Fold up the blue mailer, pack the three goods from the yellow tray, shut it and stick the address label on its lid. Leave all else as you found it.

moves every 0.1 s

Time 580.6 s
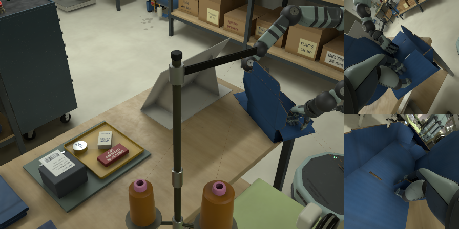C538 R591744575506600500519499402000t512533603i517542603m503544603r489546601e629665638 L618725521499600500542501409020t512478605i518446604m503444604r490443602e689650482

L500524498
L501527498i500493502m500496502
R502522504 L501527499i500490504m500493504
Li500487505m500491505r500498501
Li500484505m500489505r499497501
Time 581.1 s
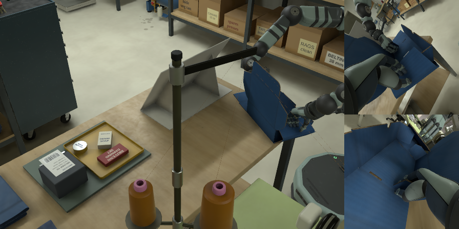C538 R591744575505600500519499402000t512533603i517542603m503544603r489546601e629665638 L618727521496600501542503409013t512478605i517454602m504450602r490445601e688652481

R502523504 Li501481505m500487506r499496502
Li501478505m500485506
Li501476505m500484507r499495502
L501518499i501475504m499483506
L501509499i501474504m499483506r500496501
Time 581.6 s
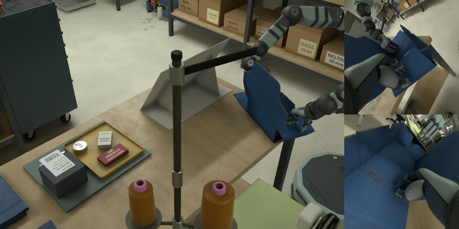C538 R591744575505600500519499402000t512533603i517542603m503544603r489546601e629665638 L618727521497600501542502409023t512478605i517444606m504440606r489440603e688652481

L500498501i501477502m499487504r501501499
L499490501i501485500e501495501
L498490501i500503499m500498500r500502499
R502521505 L498494500i500514499m500506498
Li500515499m500510497
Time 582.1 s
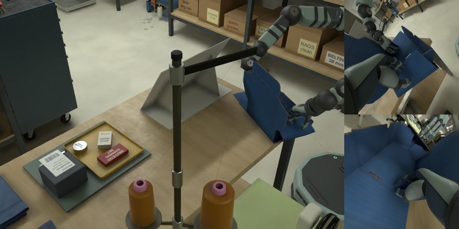C538 R591744575506600500519499402000t512533603i517542603m503544603r489546601e629665638 L619723521500600500542500409030t512478605i518436606m503436607r489442602e689650481

Li500510499m500509497
hold
hold
hold
hold
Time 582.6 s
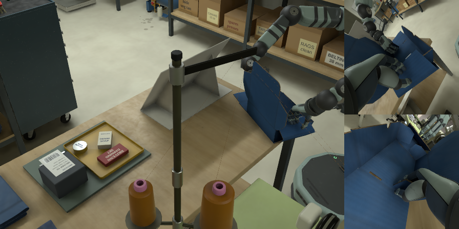C538 R591744575506600500519499402000t512533603i517542603m503544603r489546601e629664638 L619723521500600500542500409023t512478605i518443606m503443605r489442602e689649482

L502500495504493498500t500503500i500498500m500497500r500497500
L506498490507485496500t500502500i500499500m500499500r500499500
L508497486508482496500t500505500i500495500m500496500r500496500
L508497487508482496500t500501500i500499500m500499500r500499500
L507497487508482496500t500504500i500496500m500496500r500496500
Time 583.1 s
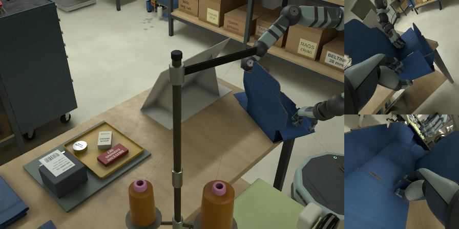C538 R591744575506600500519499402000t512533603i517542603m503544603r489546601e629664638 L622721515504599512564507424029t512482605i518439606m503439605r489439602e697652475

L507497488508482496500t500501500i500499500m500499500r500499500
L508497488509482495500t500504500i500496500m500496500r500496500
L508497488509483496500t500501500i499500500m500499500r500499500
L508500488509483496500t500504500i500497500m500497500r500497500
L508503490509483496500t501501500i500499500m501500500r500499500
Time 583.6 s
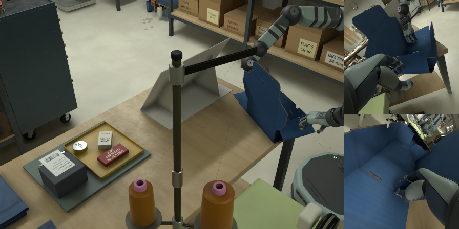C538 R591744575506600500519499402000t512533603i517542603m503544603r489546601e629664638 L627720509505595529586511449037t512485605i518436606m503436605r489435602e709656468

L509507493510483496500t501504500i500496500m500496500r500496500
L509509495510483496500t500501500i500499500m500499500r500499500
L510511495510483496500t500504500i500496500m500496500r500497500
L509511496511483497500t500501500i500499500m500499500r500499500
L510511496511483497500t500504500i500496500m500496500r500496500
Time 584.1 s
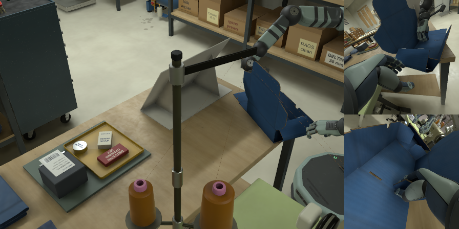C538 R591744575506600500519499402000t512533603i517542603m503544603r489546601e629664638 L633724507499588548597512480043t513489605i518432606m503432605r489432602e720663464

L510511496511483496500t500501500i500499500m500499500r500499500
L510511496510483496500t500504500i500496500m500496500r500496500
L509512497510484496500t500502500i500499500m500499500r500499500
L505513501511486496500t500505500i500496500m500496500r500496500
L501514506512488496500t500502500i500498500m500498500r500498500
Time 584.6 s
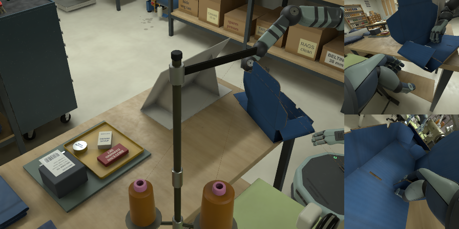C538 R591744575506600500519499402000t512533603i517542603m503544603r489546601e629665638 L637729506489578562599506510053t512493605i518428606m503428605r489428602e730669462

L497515511512490495500t500505500i500495500m500495500r500495500
L494516513511491495500t500502500i500498500m500498500r500498500
L493517514511491495500t500505500i500496500m500495500r500495500
L494516515512491495500t500503500m500498500r500498500
L494512516510489496500t500505500i500495500m500495500r500495500
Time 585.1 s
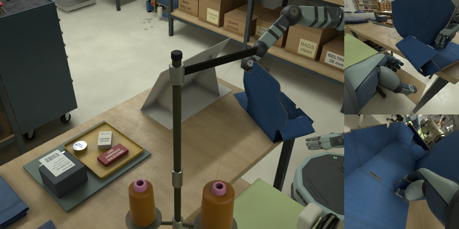C538 R591744575506600500519499402000t512533603i517542603m503544603r489546601e629664638 L635736513484564575596493526063t512498605i518423606m503423605r489423602e726672462

L494508517508486497500t500507500i500493500m500493500r500493500e495509501
L494504519505483498500t500510499i500491499m500490500r501492500e495509501
L495501520503481499500i500493499m500492500r501493500
L495498519501480500500r500495500
L497498517500480501500
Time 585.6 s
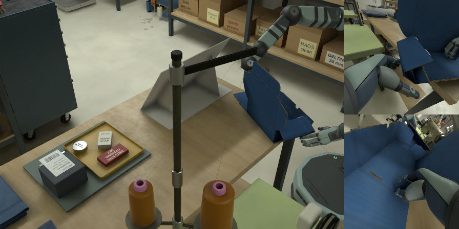C538 R591744575506600500519499402000t512533603i517542603m503544603r489546601e629665638 L633737522461559571583489555080t512509604i518412605m503412605r490412602e723676463

L498499515498480503500
L498499513498481503500
L495499510499484500500
L491498506500488498500t500498501i500502501m500501500r500501500
L488497503500493497500t500496501r500502500
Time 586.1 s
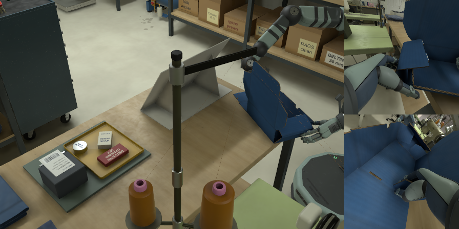C538 R591744575506600500519499402000t512533603i517542603m503544603r489546601e629665638 L631736527443559557566491575080t512509604i518412605m503412605r489412602e713678465

L489497501500496497500r500501500
L491497500500497497500i500504501m500504500r500504500
L493498500500498497500t501495501m500502500r500505500
L494499501499498497500t502488503i500507502m500503501
L494499501498499497500t502481503i500510502m500504501
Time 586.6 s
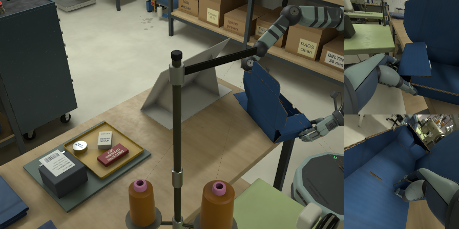C538 R591744575506600500519499402000t512533603i517542603m503544603r489546601e629665638 L628734527443562554560488579070t511499606i517418606m503416606r489418602e707674467

L493498502495502497500
L493498503493506498500t501488501i500509501m500504500r500502500
L493498504491511498500t502491500m500503499
L492498504490515497500t503491500i500505500m500503499r500502500
L491498504489517497500t503490500r500502500e499493500
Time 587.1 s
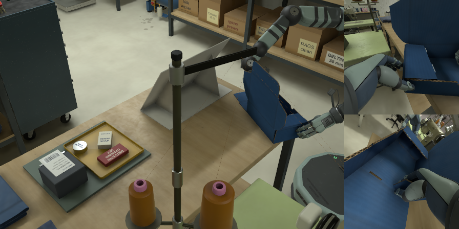C538 R591744574506600500519499402000t512533603i517542603m503544603r489546601e629665638 L626733529455572553573495568054t510491607i516426607m503421605r489420602e703670469

L491498504490517497500t503490499i501504499m500502500r500503500e499494500
L493499503494511498500t503490499e499497500
Li502506500m500502500r500502500
Lt502490498i502508500m500503500r500503500
Lt502489498i502509500m500503500r500503500
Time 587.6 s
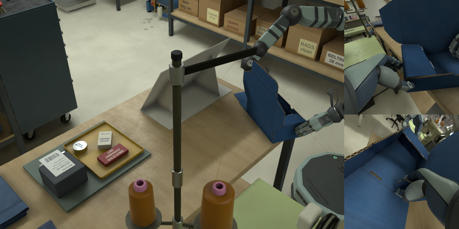C538 R591744574506600500518499402000t512533603i517542603m503544603r489545601e629665638 L626733529462577552580499560051t512489606i514425606m503425605r490424602e703669469

L496501503500502500500i502509500
L497502501500507500500t501495499i502506500m501500500r499500500
L497502499500511500500t501503500i502502500m500498500r500498500
L497502497500514500500t501512499i502495500m500494500r500494500
L497502497499516501500t500508499i503499500m500499500r500499500
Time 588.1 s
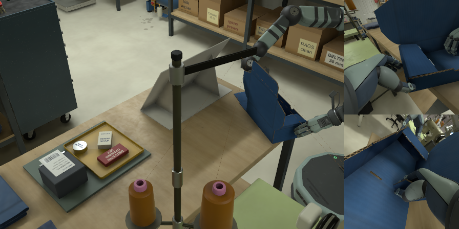C538 R591744574506600500518499402000t512533603i517542603m503544603r489545601e629665638 L626733527468577555586500551056t513493605i514425605m503423605r489422602e707669467

L496501495498519501500t500508499i504496500m500497500r500498500
L495501495498520501500t500501500i504499500m500501500r500501500
L494501496498515501500i502499500
L494501499497508502500t500498500i503500500r500501500
L493501501t500500499r500504500
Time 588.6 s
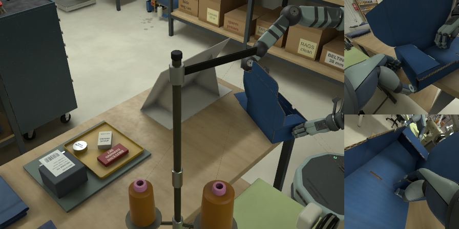C538 R591744574506600500518499402000t512533603i517542603m503544603r489545601e629665638 L625734524480579558596503529061t513498605i515425605m503423605r489422602e710669466

L494501502498501502500t500495500i502501500m500501500r500506500
L493501502498500502500t500490500i502504500m500504499
L494501502498500502500r500505500
L494501502498499503500t500490500i502505500m500506500r500504500
L494501503498498503500i502504500m500506500r500506500
